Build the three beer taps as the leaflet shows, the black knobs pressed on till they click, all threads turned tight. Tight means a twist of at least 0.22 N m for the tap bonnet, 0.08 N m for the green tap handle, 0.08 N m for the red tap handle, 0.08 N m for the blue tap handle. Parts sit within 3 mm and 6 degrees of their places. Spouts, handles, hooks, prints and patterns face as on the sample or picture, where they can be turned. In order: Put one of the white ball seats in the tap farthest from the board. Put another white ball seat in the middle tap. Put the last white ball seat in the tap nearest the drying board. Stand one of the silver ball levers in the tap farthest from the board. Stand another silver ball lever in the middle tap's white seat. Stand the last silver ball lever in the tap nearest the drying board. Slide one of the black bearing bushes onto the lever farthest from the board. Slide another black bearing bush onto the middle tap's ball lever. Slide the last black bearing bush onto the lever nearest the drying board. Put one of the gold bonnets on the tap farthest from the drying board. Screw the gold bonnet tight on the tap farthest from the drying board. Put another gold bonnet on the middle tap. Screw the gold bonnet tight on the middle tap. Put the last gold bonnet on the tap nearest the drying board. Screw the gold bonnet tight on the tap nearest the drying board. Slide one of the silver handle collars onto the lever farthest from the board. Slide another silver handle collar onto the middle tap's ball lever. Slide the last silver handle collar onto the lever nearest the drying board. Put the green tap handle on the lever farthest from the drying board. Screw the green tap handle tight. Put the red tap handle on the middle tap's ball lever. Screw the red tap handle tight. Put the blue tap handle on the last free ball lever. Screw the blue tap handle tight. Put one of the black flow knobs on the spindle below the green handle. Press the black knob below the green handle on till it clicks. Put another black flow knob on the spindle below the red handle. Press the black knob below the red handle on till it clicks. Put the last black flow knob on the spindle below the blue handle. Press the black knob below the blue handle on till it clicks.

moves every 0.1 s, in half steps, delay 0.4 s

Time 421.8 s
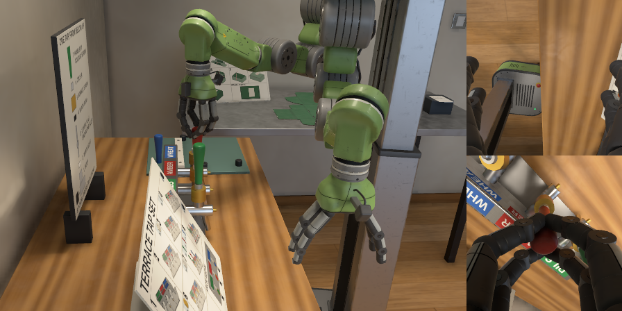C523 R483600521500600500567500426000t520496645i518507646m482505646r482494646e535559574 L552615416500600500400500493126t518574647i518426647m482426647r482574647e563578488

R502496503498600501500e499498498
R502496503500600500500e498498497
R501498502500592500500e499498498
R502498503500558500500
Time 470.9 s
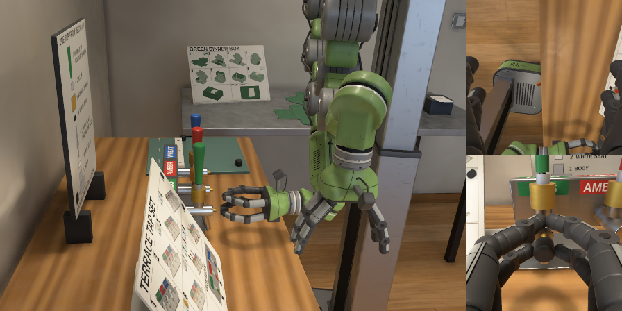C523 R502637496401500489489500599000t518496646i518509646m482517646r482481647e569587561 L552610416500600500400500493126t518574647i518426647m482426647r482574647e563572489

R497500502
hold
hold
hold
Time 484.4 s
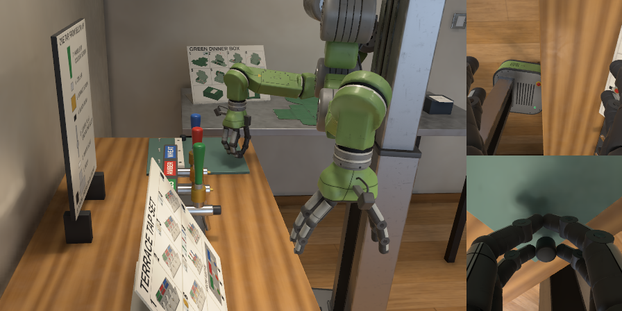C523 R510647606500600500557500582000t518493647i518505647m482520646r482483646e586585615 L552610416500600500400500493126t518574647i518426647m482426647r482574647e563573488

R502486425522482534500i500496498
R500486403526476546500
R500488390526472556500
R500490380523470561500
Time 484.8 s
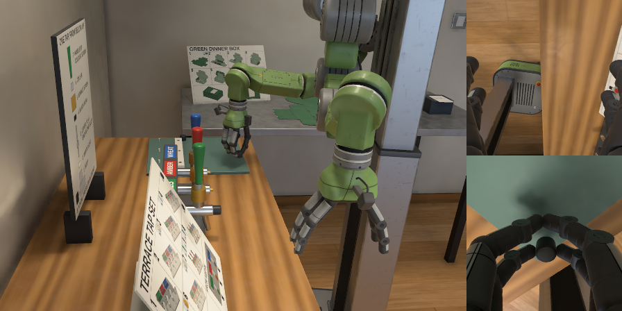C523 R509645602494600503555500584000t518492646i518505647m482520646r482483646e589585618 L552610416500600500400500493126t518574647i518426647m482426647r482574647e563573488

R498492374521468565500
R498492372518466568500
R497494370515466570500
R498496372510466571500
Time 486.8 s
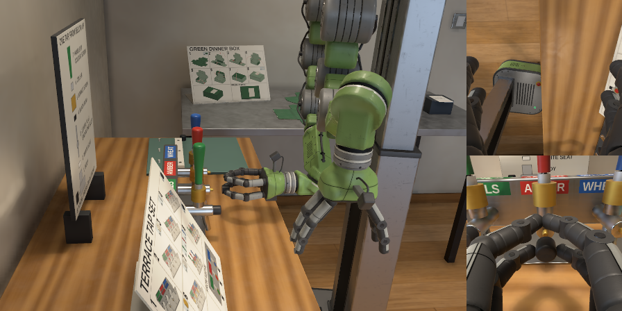C523 R504637523401500489489500599000t518492646i518505646m482520646r482483646e572602599 L552610416500600500400500493126t518574647i518426647m482426647r482574647e563573488

R479498499e494500492
R486500501e496500495
R488498501e496500495
R490498500e496500495
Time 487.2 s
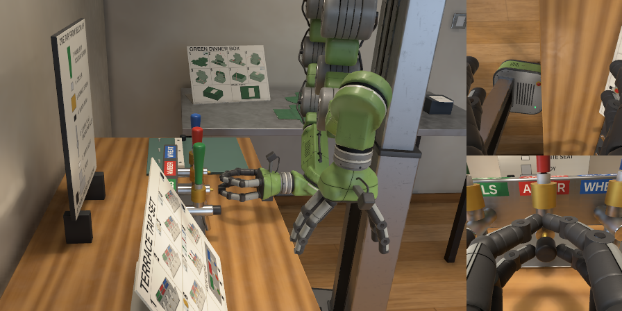C523 R500637523401500489489500599000t518492646i518505646m482520646r482483646e571600597 L552610416500600500400500493126t518574647i518426647m482426647r482574647e563572489

Re496500495
R498500501
hold
hold
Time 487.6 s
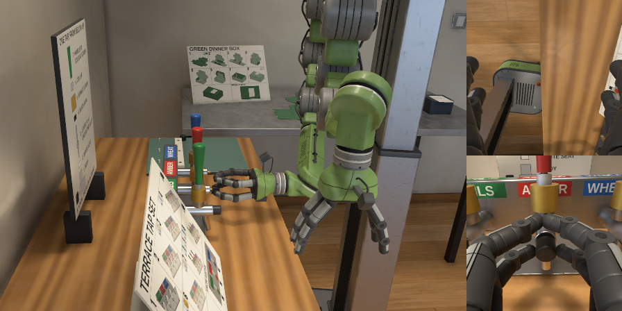C523 R497637522401500489489500599000t518493646i518506646m482520646r482483646e570600596 L552610416500600500400500493126t518574647i518426647m482426647r482574647e563572489

hold
Rt500502499
Rt500498499i500501499m500497499r500502499
Rt500490500i500511501m500499500r500498500
Rt500485500i500517501m500502500r500495500
Rt500486501i500516501r500495501
Rt500492500m500502500
Rt500498500r500498500
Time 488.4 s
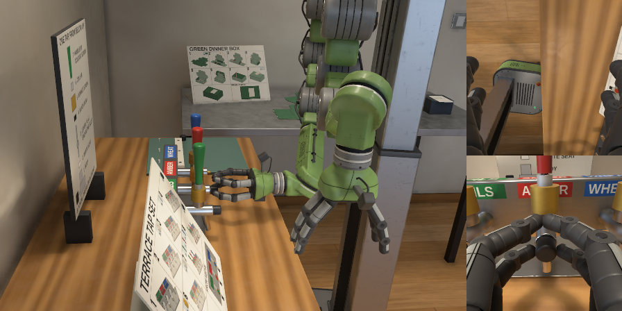C523 R496637522401500489489500599007t518487646i518510646m482520646r482482646e570600596 L552610416500600500400500493126t518574647i518426647m482426647r482574647e563572489

Ri500501500
hold
R508498504
R518500506t500501500i500499500
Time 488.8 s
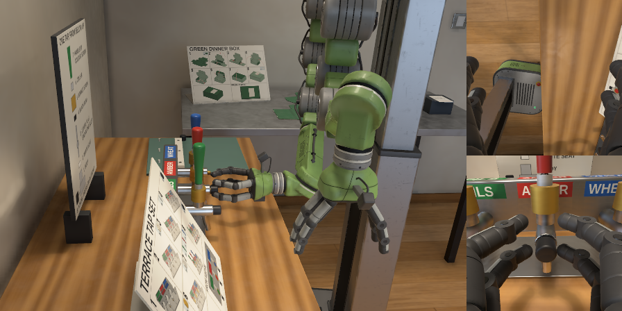C523 R496637522401500489489500599030t518477646i518523647m482522646r482478647e570600596 L552610416500600500400500493126t518574647i518426647m482426647r482574647e563572489

R523500507
R522498505
R514498504
hold
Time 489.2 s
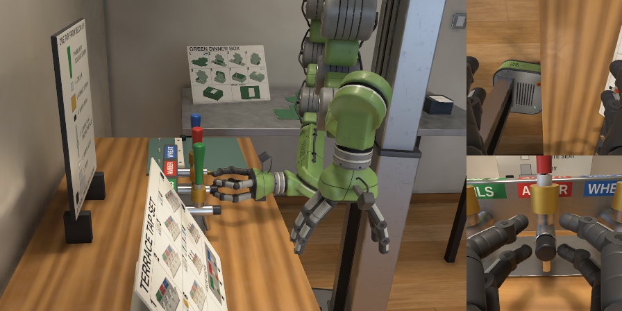C523 R499638523401500489489500599029t518477646i518523647m482522646r482478646e571600597 L552610416500600500400500493126t518574647i518426647m482426647r482574647e563572489

hold
Rt500501500i500498500m500499500r500502500
Rt500504500i500495500m500496500r500504500
Ri500495500r500504500
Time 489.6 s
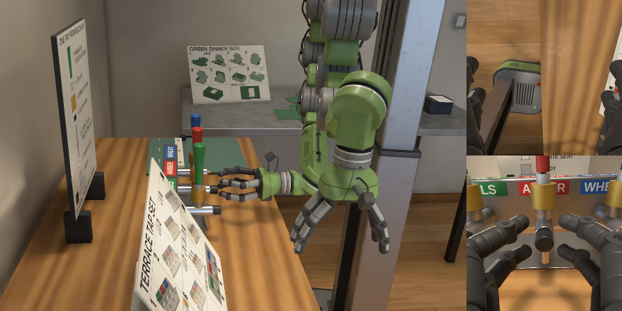C523 R501637523401500489489500599028t518478646i518522647m482522646r482478646e571600598 L552610416500600500400500493126t518574647i518426647m482426647r482574647e563572489

Rt500504500i500495500m500496500r500504500
Rt500504500i500495500m500496500r500504500
Rt500504500i500495500m500496500r500504500
Rt500504500i500495500m500496500r500504500
Rt500504500i500495500m500496500r500504500
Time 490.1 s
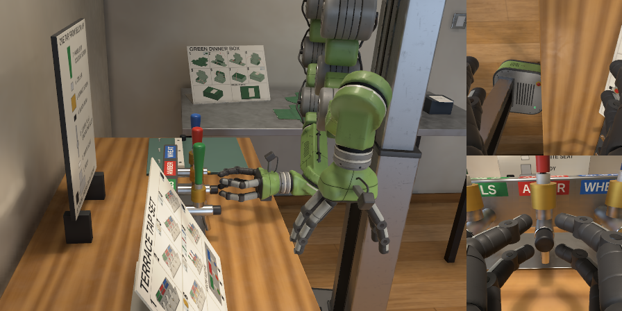C523 R501637523401500489489500599019t518482646i518517647m482518646r482482646e571600597 L552610416500600500400500493126t518574647i518426647m482426647r482574647e563572489

Rt500504500i500495500m500496500r500504500
Rt500504500i500495499m500496500r500504500
Rt500504500i500495499m500496500r500505500
Rt500504500i500495500m500496500r500505500
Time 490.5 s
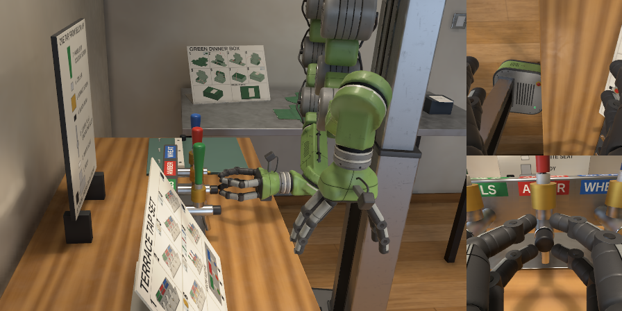C523 R501637523401500489489500599009t518487646i518512647m482514646r482486646e571600597 L552610416500600500400500493126t518574647i518426647m482426647r482574647e563572489

Rt500504500m500496500r500505500
Rt500504500m500496500r500505500
Rt500504500m500495500
R496500501t500504499i500492497m500494498r500506498
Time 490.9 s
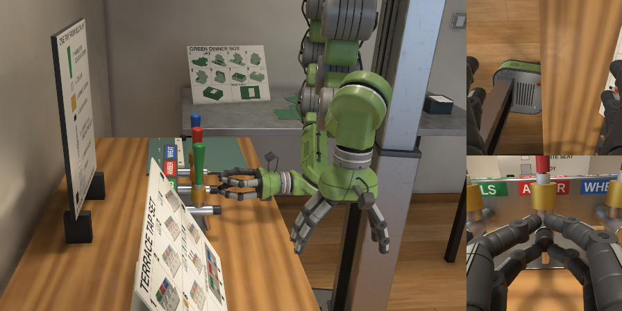C523 R501637523401500489489500599000t518492646i518507646m482510646r482491647e571600597 L552610416500600500400500493126t518574647i518426647m482426647r482574647e563572489

R487500500t500504498r500506497
R482500499t500504498m500494498
R474498500i500493497m500494498r500506498
R470500498t500505498
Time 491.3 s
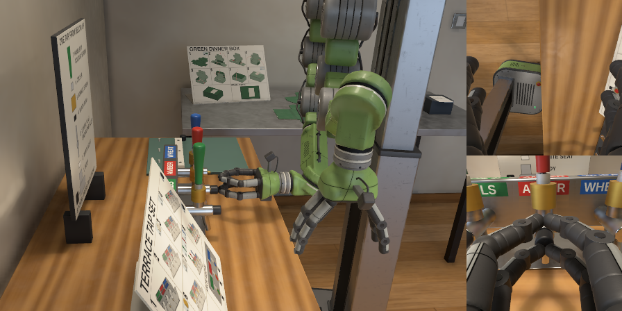C523 R501637523401500489489500599000t518493647i518506647m482507647r482494647e571600597 L552610416500600500400500493126t518574647i518426647m482426647r482574647e563572489

R465500497
R465500497
Rt500504498i500494497m500495499r500505499
hold
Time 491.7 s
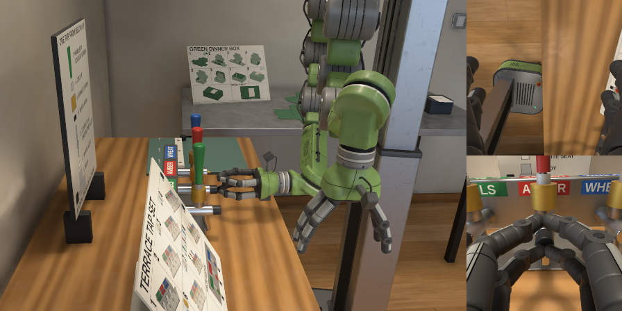C523 R500637523401501488488500599000t518493647i518505647m482507645r482495645e571600597 L553609417499600500400499493126t518574647i518426647m482426647r482574647e563572489

R466500499
Rt500503498i500495497r500504500
R476500501t500499499i500500498m500499501r500499501
R486500501t500490500i500510500m500508502r500489502
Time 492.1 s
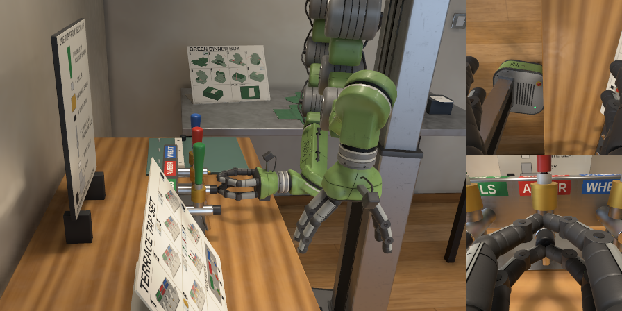C523 R500637523401502488488500599000t518493647i518505647m482508644r482495644e571600597 L553609417500600500400500493126t518574647i518426647m482426647r482574647e563572488

R500500503t500483500i500518500m500516502r500482502
R515500506i500518501m500518503r500480503
R526500523500504497500m500518503r500481503
R531498542500508490500i500505500m500508501r500493501
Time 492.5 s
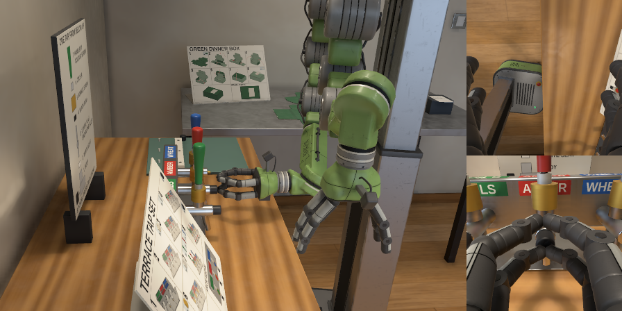C523 R500637523401502489489500599000t518491646i518507646m482507644r482494644e571600597 L552610416500600500400500493126t518574647i518426647m482426647r482574647e563572488

R521498572501514482500m500501500r500499500
R506498597500520472500
R492500613500524464500t500501500m500498500r500502500
R483502618499526463500
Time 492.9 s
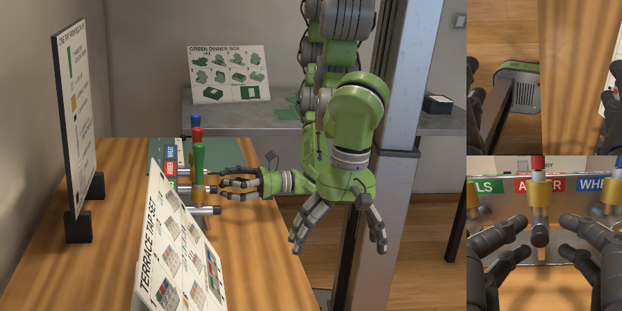C523 R504638529401507493493501600032t518476646i518524647m482526647r482474647e572600602 L552610416500600500400500493126t518574647i518426647m482426647r482574647e563572489

R478502617499526463500m500499500
R475500617496526462500
R472500616493526462500
R469502616491526463500
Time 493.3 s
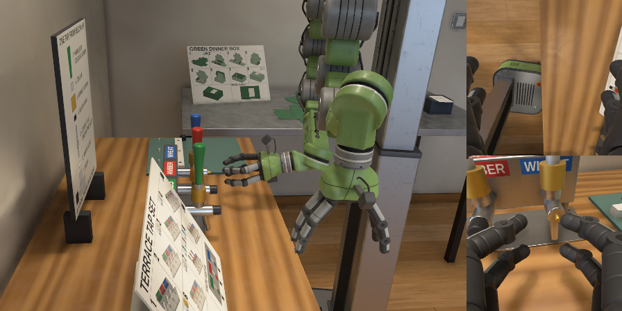C523 R503639551405530507508501600031t518476646i518524647m482524647r482476647e574596619 L552610417500600500400500493126t518574647i518426647m482426647r482574647e563572489

R465502617490526465500
R459500616488526466500
R456502616488526466500
R452502614487526467500
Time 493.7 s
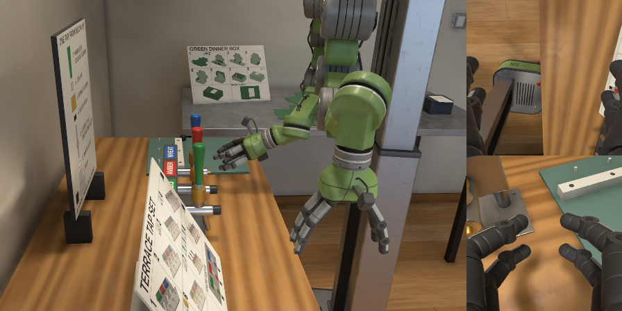C523 R498640577420557521526500597031t518477646i518524647m482524647r482476647e582591631 L552610416500600500400500493126t518574647i518426647m482426647r482574647e563572488

R448500612484526467500
R444502613482526468500
R441502613482524471500
R438502612482524471500
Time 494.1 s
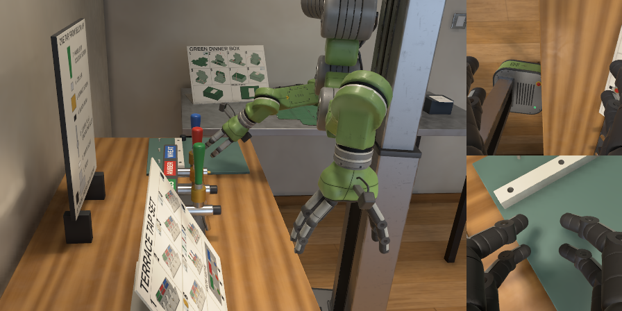C523 R489641602443577528544500590031t518477646i518524647m482524647r482476647e590588624 L552610417500600500400500493126t518574647i518426647m482426647r482574647e563572488

R436502612479524471500
R436504612478524472500
R437506611477524475500
R439508607479522476500
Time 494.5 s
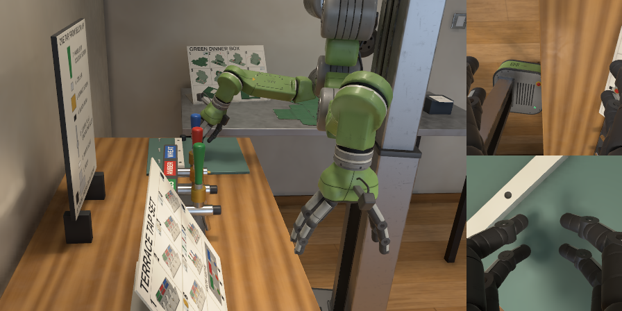C523 R478642625468592523559500581031t518477646i518524647m482524647r482476647e574588614 L552610416500600500400500493126t518574647i518426647m482426647r482574647e563572488

R448508595480520481500
R458510579482516484500
R474512554490512490500
R487510528495506497500
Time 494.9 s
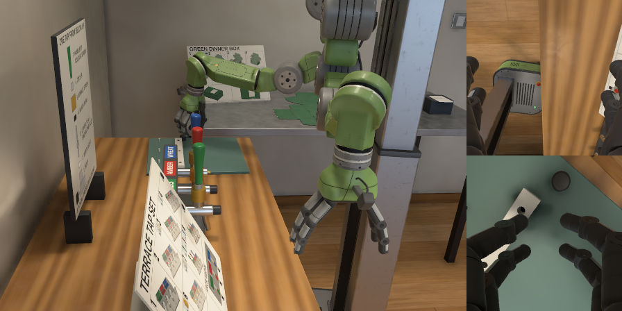C523 R464644649491599510572500569031t518477646i518524647m482524647r482476647e544583622 L552610416500600500400500493126t518574647i518426647m482426647r482574647e563572488

R497506510
hold
hold
R500500500
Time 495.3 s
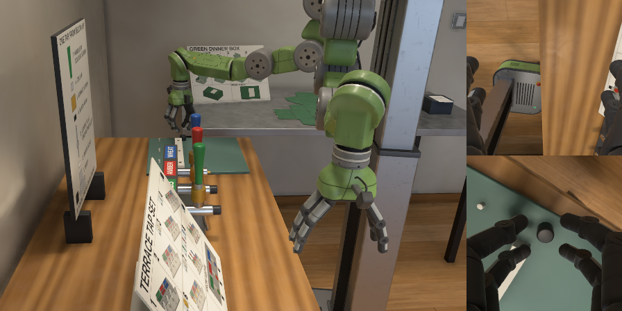C523 R457647661501600500578500562031t518477646i518524647m482524647r482476647e529577632 L552610417500600500400500493126t518574647i518426647m482426647r482574647e563572488

hold
hold
R501506502
R503516500
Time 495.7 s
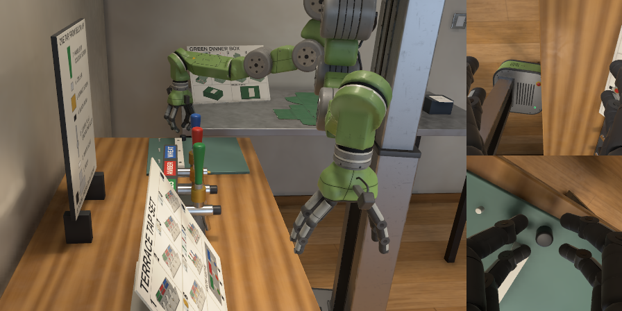C523 R457647661500600500578500562031t518477646i518524647m482524647r482476647e529577632 L552610416500600500400500493126t518574647i518426647m482426647r482574647e563572488

R503524500
R501526502
R501524502
R503518500
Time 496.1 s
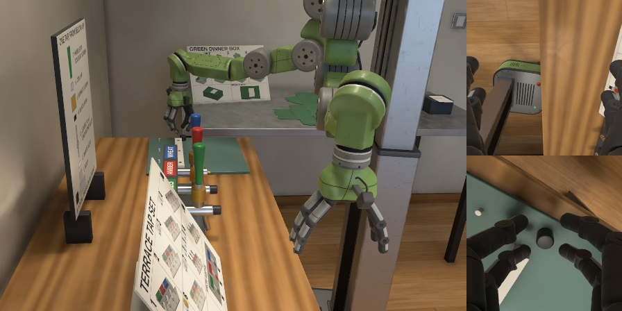C523 R457649661500600500578500562031t518477646i518524647m482524647r482476647e528577632 L552610417500600500400500493126t518574647i518426647m482426647r482574647e563572488

R503510500
hold
hold
hold
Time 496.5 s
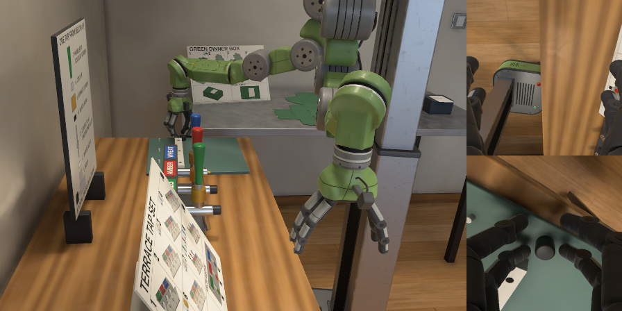C523 R457655661500600500578500562031t518477646i518524647m482524647r482476647e528579632 L552610417500600500400500493126t518574647i518426647m482426647r482574647e563572488

hold
Rt500504500i500495500m500495500r500506500
hold
Rt500504500i500495500m500495500r500506500
Rt500504500i500495500m500495500r500506500
Rt500504500i500495500m500494500r500506500
Rt500504500i500495500m500499499r500501499
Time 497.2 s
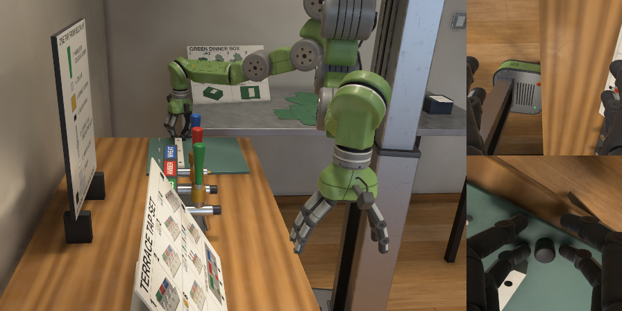C523 R457655661500600500578500562025t518480646i518521647m482521647r482480647e528579632 L552610417500600500400500493126t518574647i518426647m482426647r482574647e563572488

Rt500504500i500495500m500500499
Rt500504500i500495500
Rt500504500i500495500
Rt500504500i500495500
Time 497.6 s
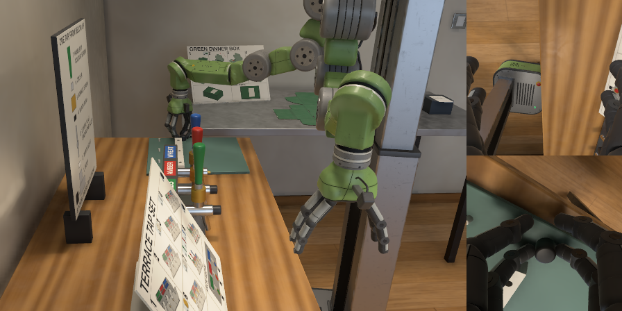C523 R457655661500600500578500562016t518484646i518516647m482519648r482482648e528579632 L552610417500600500400500493126t518574647i518426647m482426647r482574647e563572488

Rt500504500i500495500
Rt500504500i500495500
Rt500504500i500495500
Rt500504500
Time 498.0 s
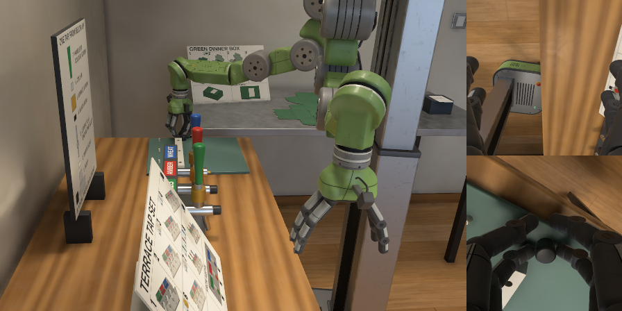C523 R457655661500600500578500562006t518488646i518511647m482520647r482482647e528579632 L552610417500600500400500493126t518574647i518426647m482426647r482574647e563572488

Rt500502499i500495498m500495499r500505499
Rt500502498i500495497m500494498
Rr500505498
hold
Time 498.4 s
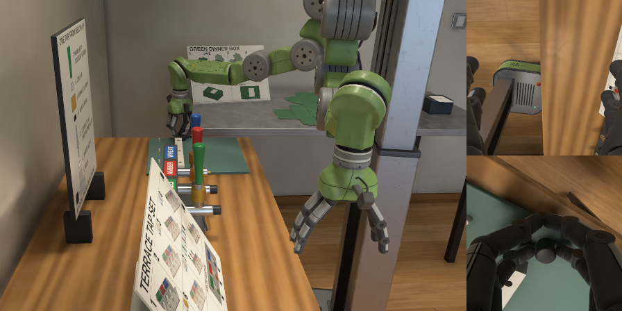C523 R457655661500600500578500562000t518493647i518506648m482520647r482482647e528579632 L552610417500600500400500493126t518574647i518426647m482426647r482574647e563572488

hold
hold
hold
hold
hold
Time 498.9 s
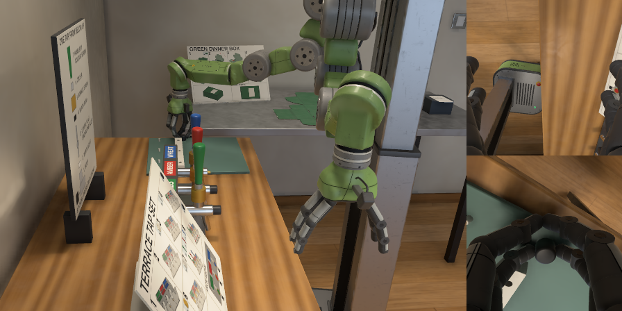C523 R457655661500600500578500562000t518492646i518505646m482519646r482483646e528579632 L552610417500600500400500493126t518574647i518426647m482426647r482574647e563572488

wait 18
Rt500502499i500497498
hold
hold
hold
hold
hold
hold
Ri500496499
hold
hold
R501494502
R501486502i500496498
R503476500
R502468499
R502468499
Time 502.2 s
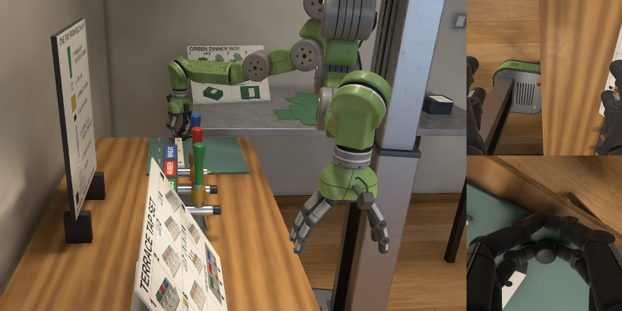C523 R457654661500600500578500562000t518492646i518505646m482519646r482483646e528579632 L552610417500600500400500493126t518574647i518426647m482426647r482574647e563572488

R503476500
hold
R501498502
hold
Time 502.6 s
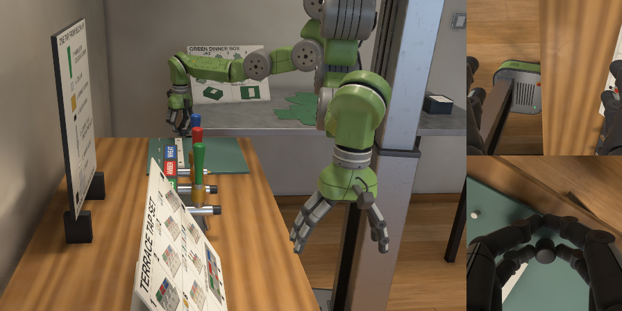C523 R457649661500600500578500562000t518492646i518505646m482519646r482483646e529577632 L552610417500600500400500493126t518574647i518426647m482426647r482574647e563572488

hold
hold
R505494493501500502500
R509488483505496503500
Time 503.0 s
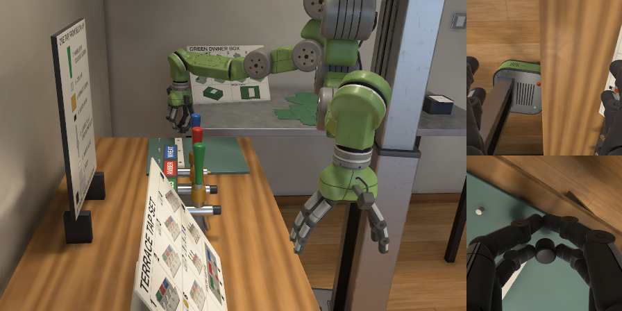C523 R457647661500600500578500562000t518492646i518505646m482519646r482483646e529577632 L552610417500600500400500493126t518574647i518426647m482426647r482574647e563572488

R517486461512490509500i500497499
R529486436518484516500
R540488412524478524500
R546488397529474530500i500497498
R552490388530470535500
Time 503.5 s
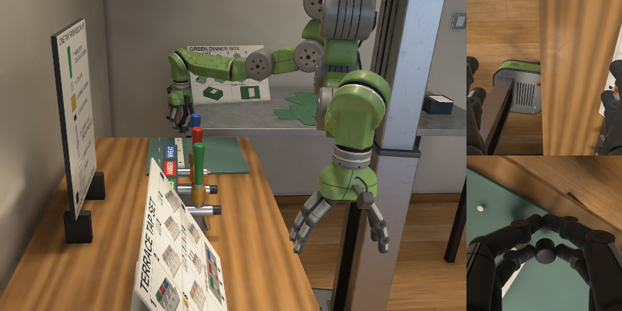C523 R458646658498600503577500564000t518492646i518505646m482519646r482483646e534579628 L552610417500600500400500493126t518574647i518426647m482426647r482574647e563572488

R553492387529470536500
R552492385525470539500
R550494386522468541500
R552498388519468544500i500496499
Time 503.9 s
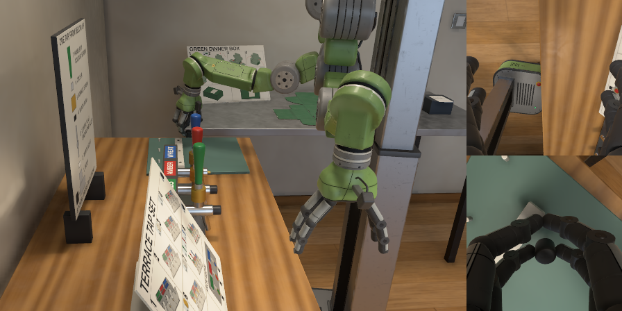C523 R466643639476595520565500576000t518492646i518505646m482519646r482483646e561588615 L552610416500600500400500493126t518574647i518426647m482426647r482574647e563572489

R552498388518468545500
R550498386516468546500
R550500386513468546500
R550500386510468545500
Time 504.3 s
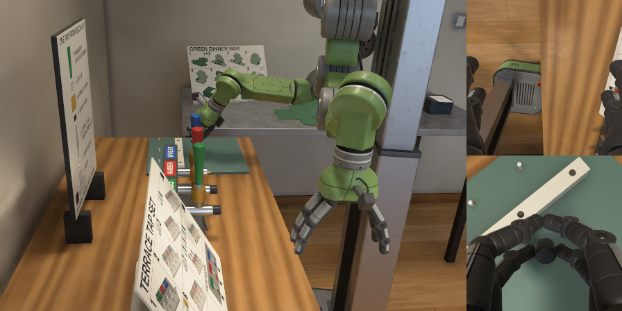C523 R476640613445578529546499589000t518492646i518506646m482519646r482483646e587590619 L552610416500600500400500493126t518574647i518426647m482426647r482574647e563572488

R548500386507468548500
R548500386506466549500
R547500389504468548500
R543500397501470543500
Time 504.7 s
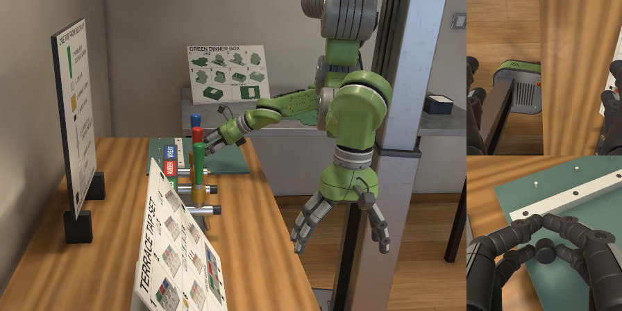C523 R487639588417551521524500597000t518492646i518505646m482519646r482483646e588593633 L552610417500600500400500493126t518574647i518426647m482426647r482574647e563572488

R537500412497474535500
R526500439497482525500
R517500464498488517500
R508500484
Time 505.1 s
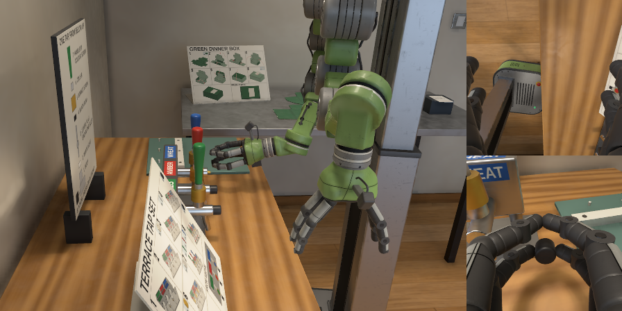C523 R497638561401514498498500600000t518492646i518505646m482519646r482483646e577598630 L552610416500600500400500493126t518574647i518426647m482426647r482574647e563572489

hold
R501500502
hold
hold
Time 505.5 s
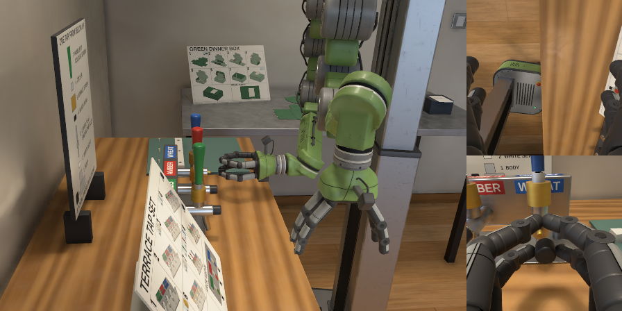C523 R501637551401500489489500599000t518492646i518505646m482519646r482483646e575601625 L552610416500600500400500493126t518574647i518426647m482426647r482574647e563572489

hold
R490498500500502500500
R482498499
R476498499500504497500
R475498497
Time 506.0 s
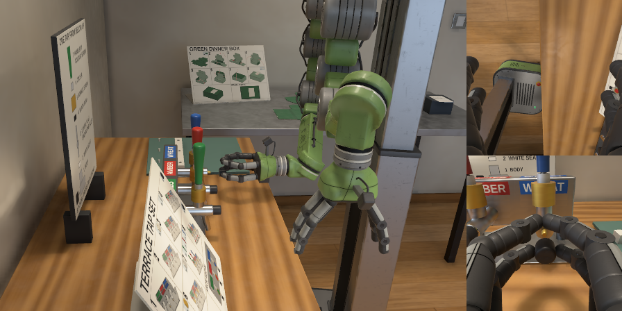C523 R501637551401501489489500599000t518492646i518505646m482519646r482483646e575601625 L552610416500600500400500493126t518574647i518426647m482426647r482574647e563572488

R478498497500502497500
R484500500
R487498500
R488500501
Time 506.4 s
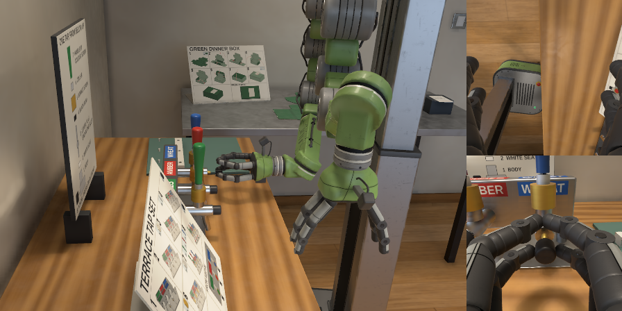C523 R496637550400502491491500600000t518492646i518505646m482519646r482483646e575601622 L552610416500600500400500493126t518574647i518426647m482426647r482574647e563572488

R494500502
hold
Rr500505499
hold
